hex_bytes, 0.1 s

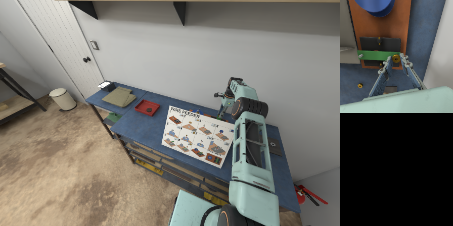R 404 652 628, 0 100 0, 11 0 99, 26. Base. Camera 1542, 0 71 70, 100 0 0

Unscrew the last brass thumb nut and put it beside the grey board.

8008008008007FD564FFF800800800
